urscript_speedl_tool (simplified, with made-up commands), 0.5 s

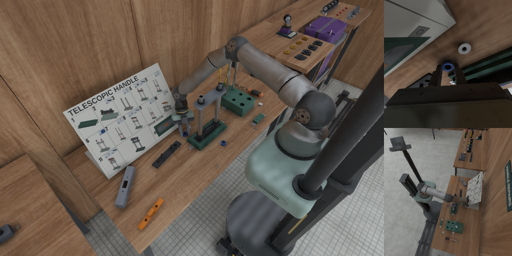R -36 935 810, 11 93 -36, 96 0 28, 27. Base. Camera 1633, 0 74 67, 100 0 0

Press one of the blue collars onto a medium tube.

speedl(in_tool([-0.074, 0.001, -0.180, 0.00, 0.00, 0.00]), a=5)
rq_move(255)
set_base([0.000, 0.000, 0.000])
